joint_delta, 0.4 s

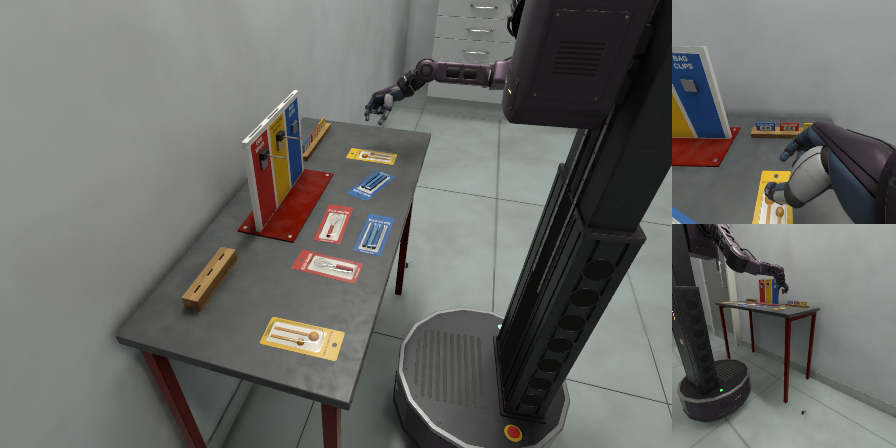R joints -22 45 18 103 70 -42 24, 414 -353 899, 26 57 -78, 91 -41 0, 18, tips 13 18 104, 13 61 105, 6 36 62, -8 34 56, -18 32 50. Torso joints 745. Base. Camera 278 845 1459, 16 -76 -62, -98 -20 -1

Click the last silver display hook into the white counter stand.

R500499499502497500503500t500499500i500500500m500500500r500500500l500500500 B486396433
